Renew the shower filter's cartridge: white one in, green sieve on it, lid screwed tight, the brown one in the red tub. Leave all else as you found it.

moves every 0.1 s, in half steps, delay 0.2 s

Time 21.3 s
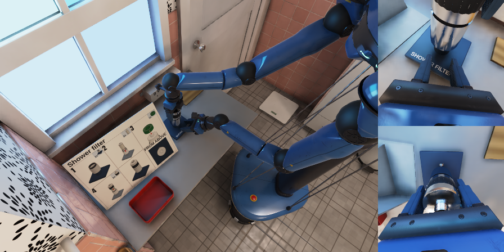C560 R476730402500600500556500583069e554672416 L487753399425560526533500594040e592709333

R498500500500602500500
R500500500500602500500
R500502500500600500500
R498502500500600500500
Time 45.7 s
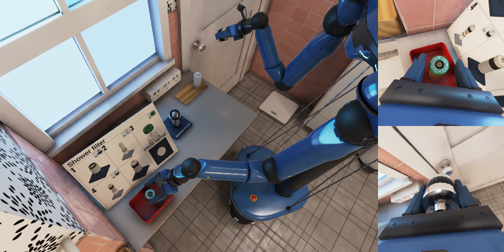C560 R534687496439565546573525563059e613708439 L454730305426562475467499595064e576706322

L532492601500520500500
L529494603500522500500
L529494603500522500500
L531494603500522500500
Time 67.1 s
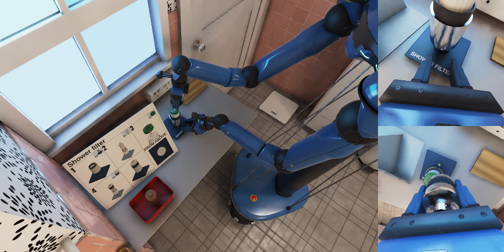C560 R479713408488599499514502599059e559678418 L487753399425561527534500594040e592709333

hold
R500500502500500500500
hold
R498502500
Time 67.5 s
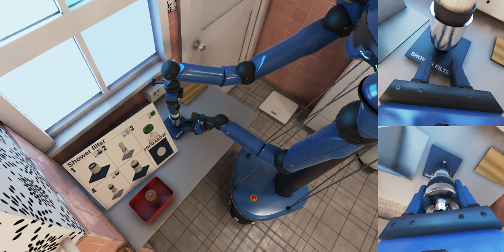C560 R476714402499600500509500600059e554671415 L487753399425561527534500594040e592709333

R498512500500500498500
R498526502
R498542502
R498554502
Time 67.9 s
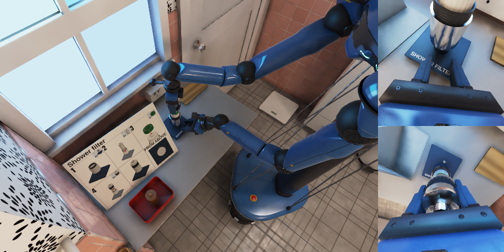C560 R476715402500600500510500600059e553671415 L487753399425561527534500594040e592709333

R498550500
R498538500
R500526500
R500520500500504500500
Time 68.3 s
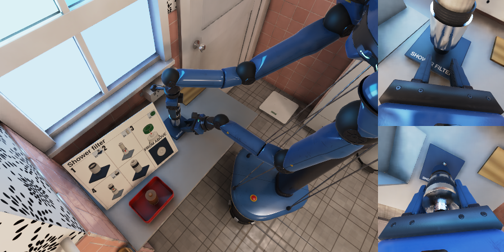C560 R476725403501600500510500600059e554672416 L487753399425561527534500594040e592709333

R498510500500520500500
R498504500500542500500
R498504500500570500500
R498504500500592500500
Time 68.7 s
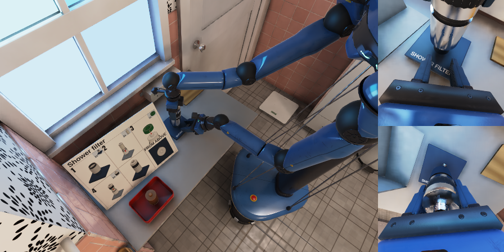C560 R476729402500600500516500599059e554672416 L487753399425561527534500594040e592709333

R498504500500600500500
R498504500500602500500
R498504500500604500500
R498504500500604500500
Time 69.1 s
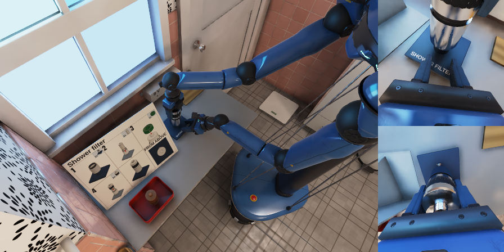C560 R476729402500600500571500571059e554672416 L487753399425561527534500594040e592709333

R498504500500604502500
R498504500500604502500
R498504500500604502500
R498504500500604502500
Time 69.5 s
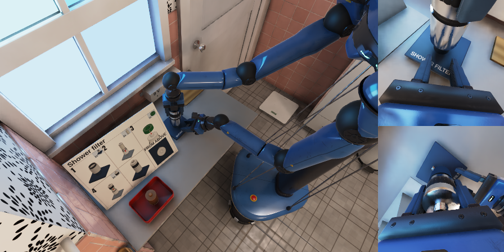C560 R476729402500600500600500500059e555673416 L487753399425561527534500594040e592709333

R498504500500604502500
R498504500500602500500
R498504502500602500500
R498504502500604500500
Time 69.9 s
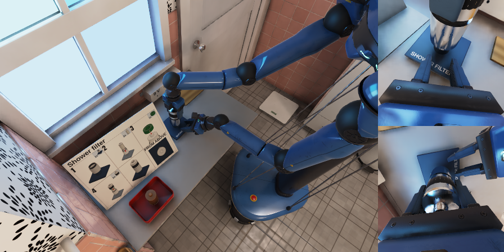C560 R476729402500600500571500430059e555673416 L487753399425561527534500594040e592709333

R498504502502604500500
R498504502502604500500
R498504502502604500500
R498504502502604500500
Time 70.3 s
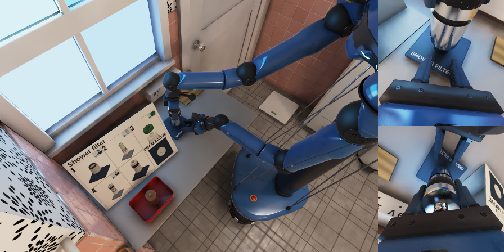C560 R476730402500600500502500400059e555673416 L487753399425561527534500594040e592709333

R498504502502604500500
R498504502500602500500
R498504502500604500500
R498504502500604500500
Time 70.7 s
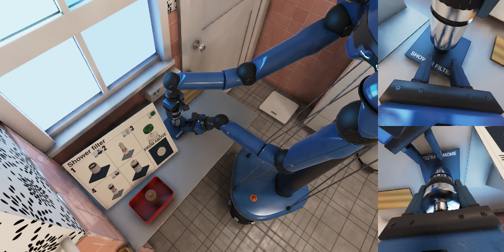C560 R476730402500600500431500428059e555673416 L487753399425561527534500594040e592709333

R498504502500604500500
R498504502500600500500
R498504502500580500500
R498504502500556498510
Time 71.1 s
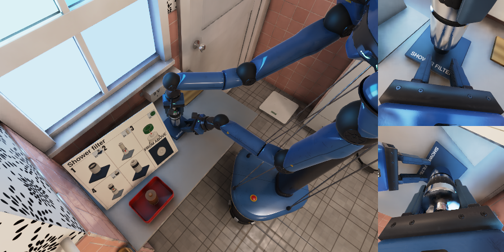C560 R476730402500600500400500497059e555673416 L487753399425561527534500594040e592709333

R498504502500530498500
R498504502500510500500
hold
hold
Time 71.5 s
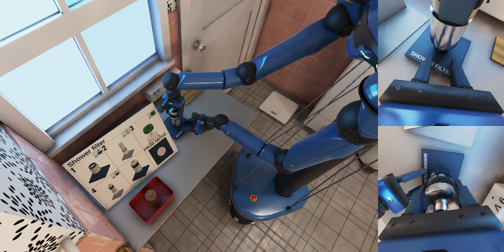C560 R476730402500600500408500540068e555673416 L487753399425561527534500594040e592709333

hold
R500500500500480500500
R498500500500456500500
R498502500500430498500
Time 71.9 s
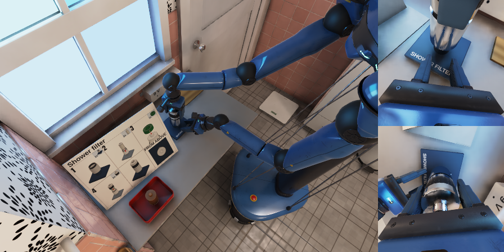C560 R476730403500600500409500541069e555673416 L487753399425561527534500594040e592709333

R498502500500410498500
R498500500500400500500
R498500500500398500500
R500500500500398500500
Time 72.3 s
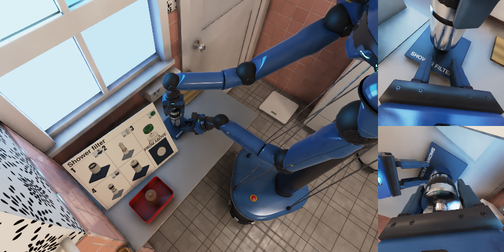C560 R476730403500600500400500502069e554672416 L487753399425561527534500594040e592709333

R500500500500396500500
R498502502500396500500
R498500502500398500500
R498500500500398500500
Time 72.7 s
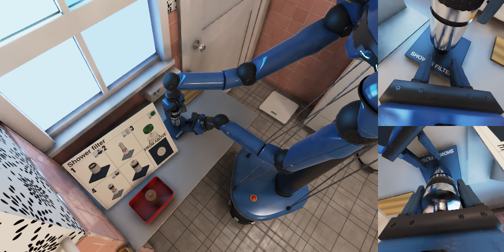C560 R476730403500600500435500424069e555673416 L487753399425561527534500594040e592709333

R498502500500398500500
R498500500500398500500
R498500500500398500500
R498500500500398500500
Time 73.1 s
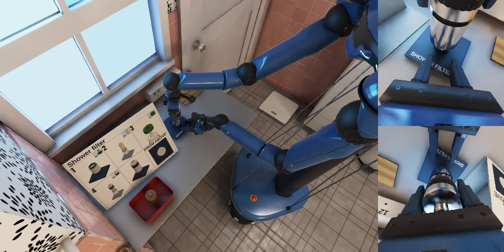C560 R476730403499600500497500400069e555674416 L487753399425561527534500594040e592709333

R500500500502398500500
R500500500502398500500
R498502500500398498500
R498500500500398498500
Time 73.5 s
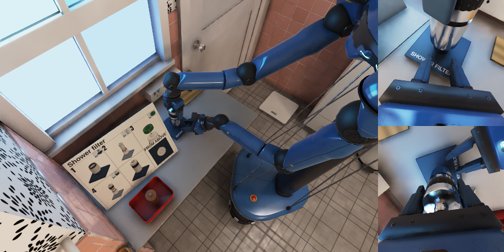C560 R476730403499600500575500434069e555674416 L487753399425561527534500594040e592709333

R498500500500398500500
R500502500500398500500
R500502500500398500500
R498500500500398500500
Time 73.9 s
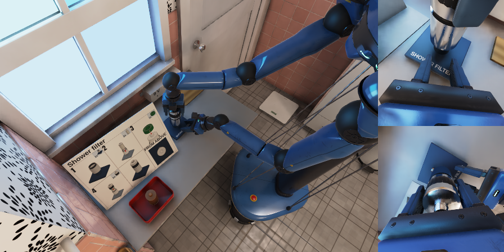C560 R476730403500600500600500506069e555673416 L487753399425561527534500594040e592709333

R498500500500398500500
R498500502500398500500
R500502502500402500500
R500500500500420500500
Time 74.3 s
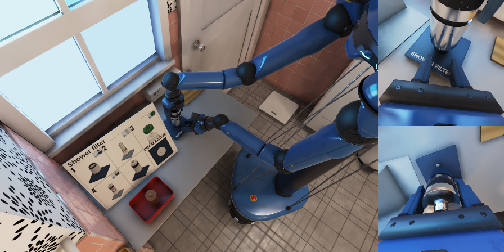C560 R476730402500600500567500574069e555673416 L487753399425561527534500594040e592709333

R498500500500444500500
R498500500500472500500
R498502500500492500500
hold
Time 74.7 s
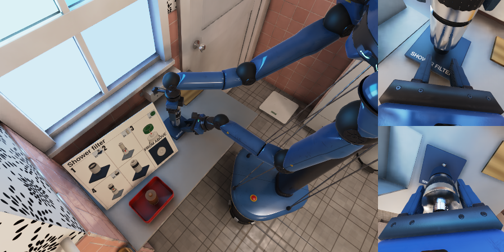C560 R476730403500600500513500599069e555673416 L487753399425561527534500594040e592709333

R498500500500500500479
hold
hold
hold
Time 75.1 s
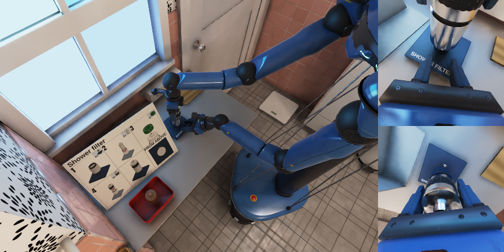C560 R476730403500600500509500600069e555673416 L487753399425561527534500594040e592709333

hold
hold
R500502502500504498500
R500502502500520498500
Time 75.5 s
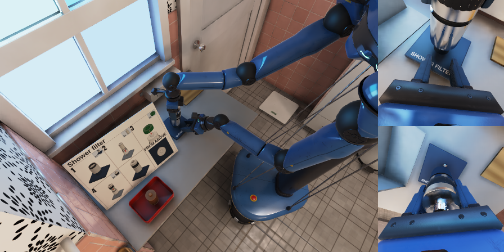C560 R476730402500600500509500600060e555673416 L487753399425561527534500594040e592709333

R500502502500542500500
R498502502500570500500
R498502502500592500500
R498502502500600500500
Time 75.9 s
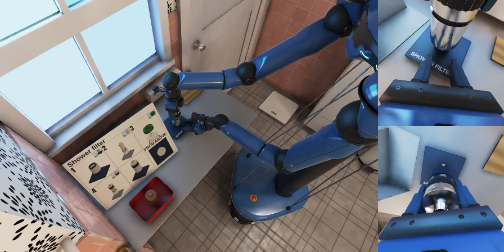C560 R476730402500600500525500597060e555673416 L487753399425561527534500594040e592709333

R498502500500602500500
R498502500500602500500
R498502500500602500500
R498502502500604500500
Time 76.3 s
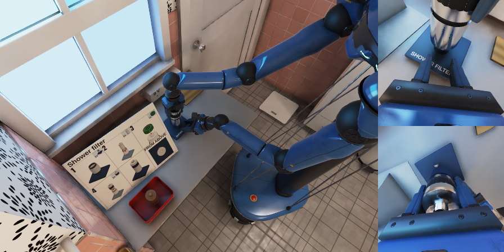C560 R476730403500600500583500555060e555673416 L487753399425561527534500594040e592709333

R498502502500604500500
R498502502500602500500
R498502502500602500500
R498502500500602500500
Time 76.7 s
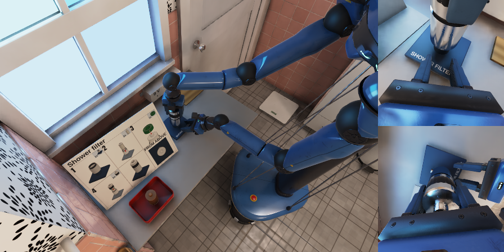C560 R476730403500600500596500471060e555673416 L487753399425561527534500594040e592709333

R498502500500602500500
R498502502500602500500
R498502502500602500500
R498502502500604500500
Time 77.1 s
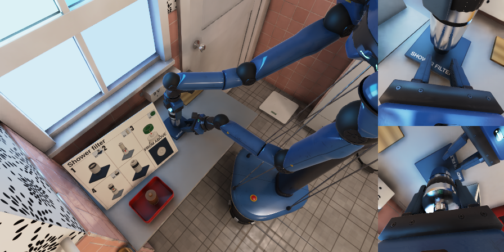C560 R476730402500600500548500412060e555673416 L487753399425561527534500594040e592709333

R498502502500604500500
R498502502500602500500
R498502502500602500500
R498502502502602500500
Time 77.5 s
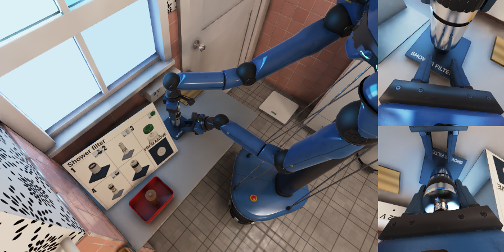C560 R476730402500600500472500404060e555673416 L487753399425561527534500594040e592709333

R498502502502602500500
R498502502502602500500
R498502502502602500500
R498502502500604500500
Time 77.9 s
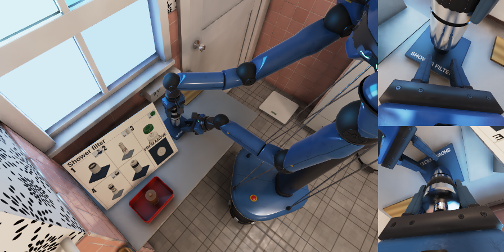C560 R476730402500600500413500451060e555673416 L487753399425561527534500594040e592709333

R498502502500600500500
R498502502500580500500
R498502502500556500510
R498502502500528500500
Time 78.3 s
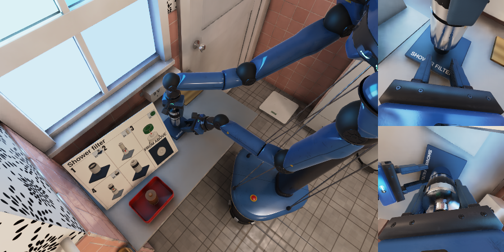C560 R476730402500600500403500523060e555673416 L487753399425561527534500594040e592709333

R498502502500508500500
hold
hold
hold
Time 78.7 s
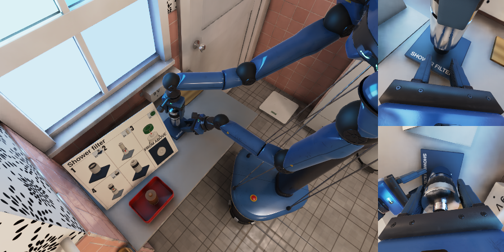C560 R476730403500600500409500541070e555673416 L487753399425561527534500594040e592709333

hold
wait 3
R498500500500480500500
R498500498500456500500
R498502498500430500500
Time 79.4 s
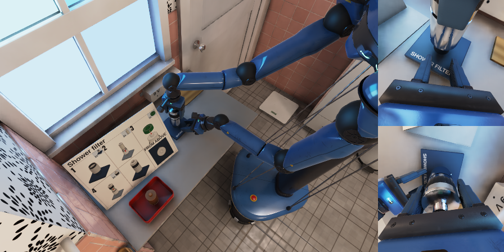C560 R476730403500600500408500539070e555673416 L487753399425561527534500594040e592709333

R498502500500410500500
R500500502500400500500
R500500502500398500500
R498502500502398498500
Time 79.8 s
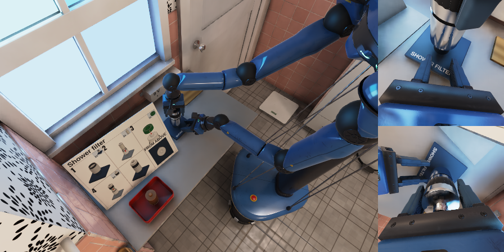C560 R476730402500600500402500483070e555673416 L487753399425561527534500594040e592709333

R498500500502398500500
R498500500500398500500
R498502500500398498500
R498500500500398500500
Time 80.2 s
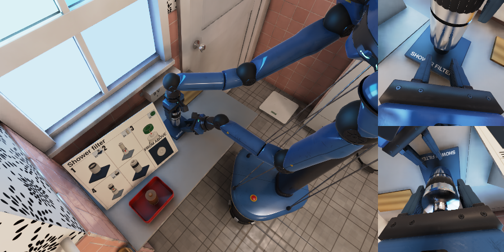C560 R476730402499600501442500418070e555673416 L487753399425561527534500594040e592709333

R498500500500396500500
R500502502500398498500
R498500500500398500500
R498502500500398500500
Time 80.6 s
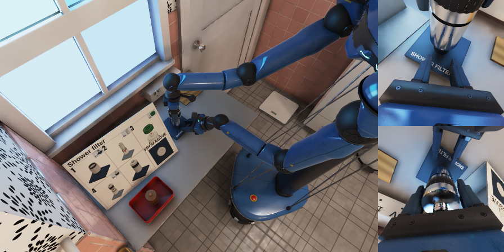C560 R476730402499600500517500401070e555673416 L487753399425561527534500594040e592709333

R498502500500398500500
R498500500500398500500
R500500500500398500500
R500500500500398500500
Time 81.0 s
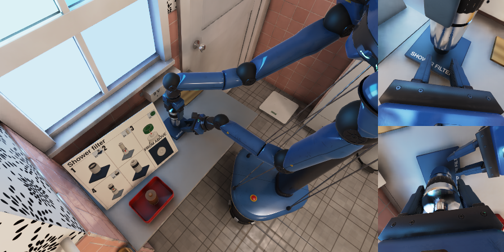C560 R476730402499600500581500441070e555673416 L487753399425561527534500594040e592709333

R498502500500398500500
R498502500500398500500
R498500500500398500500
R498500500500398500500
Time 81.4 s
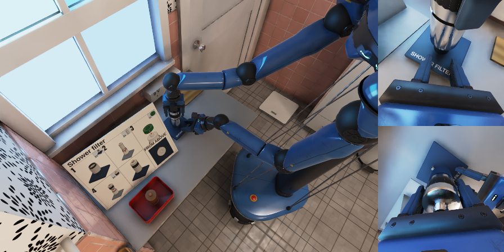C560 R476730402500600499600500505070e555673416 L487753399425561527534500594040e592709333

R500500500502398500500
R500502502502398500500
R498502500500402500500
R498500500498420500500
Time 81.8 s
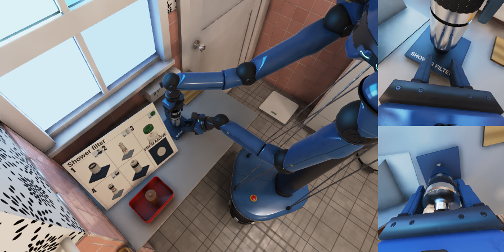C560 R476730402500600500567500574070e555673416 L487753399425561527534500594040e592709333

R498500500500444500500
R498502502500470500500
hold
hold
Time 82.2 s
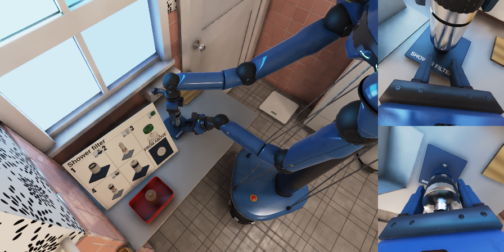C560 R476730402500600500511500599070e555673416 L487753399425561527534500594040e592709333

R500500500500502500478
hold
hold
hold
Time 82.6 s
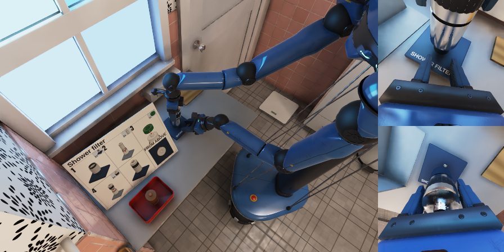C560 R476730402500600500510500600070e555673416 L487753399425561527534500594040e592709333

hold
hold
R498502500500502500500
R498502500500520500500
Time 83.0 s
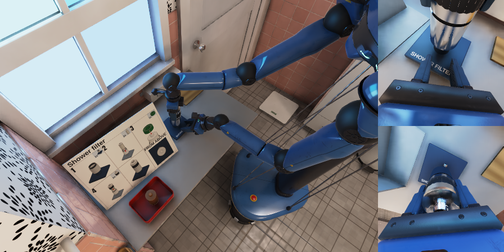C560 R476730402500600500510500600060e555673416 L487753399425561527534500594040e592709333

R498502500500542500500
R498502500500570500500
R498502500500592500500
R498502500500600500500
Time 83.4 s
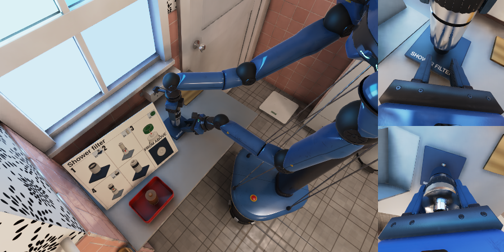C560 R476730402500600500532500595060e555673416 L487753399425561527534500594040e592709333

R498502500500602500500
R498502500500602500500
R498502500500602500500
R498502500500602500500
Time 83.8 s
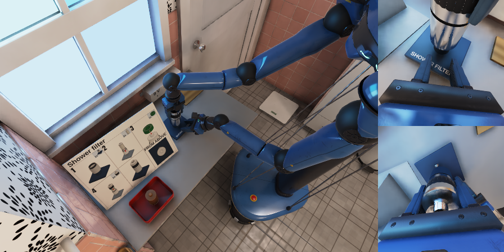C560 R476731402500600500588500547060e555673416 L487753399425561527534500594040e592709333

R498502500500602500500
R498502500500604500500
R498502500500604500500
R498502500500602500500
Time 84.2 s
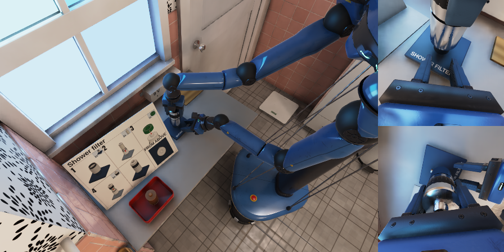C560 R476731402500600500596500471060e555673416 L487753399425561527534500594040e592709333

R498502500500602500500
R498502500500602500500
R498502500500602500500
R498502500500602500500
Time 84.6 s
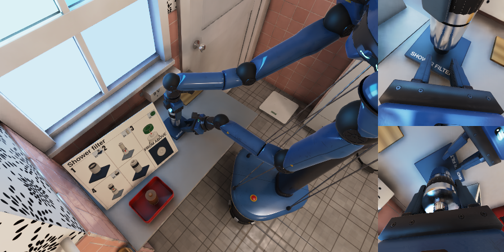C560 R476731402500600500548500412060e555673416 L487753399425561527534500594040e592709333

R498502500500602500500
R498502500500602500500
R498502500500602500500
R498502500500604500500
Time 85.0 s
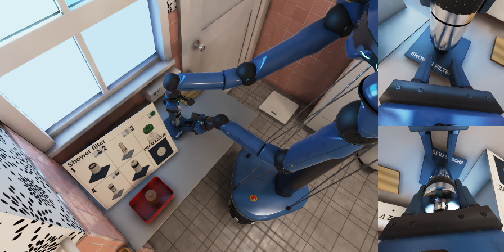C560 R476731402500600500472500404060e555673416 L487753399425561527534500594040e592709333

R498502500500602500500
R498502500500602500500
R498502500500604500500
R498502500500602500500
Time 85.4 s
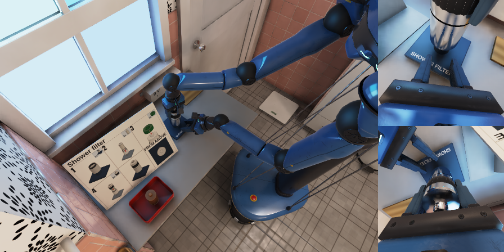C560 R476731403500600500413500451060e555673416 L487753399425561527534500594040e592709333

R498502500502598500500
R498502500502580500500
R498502500500556500510
R498502500500528500500
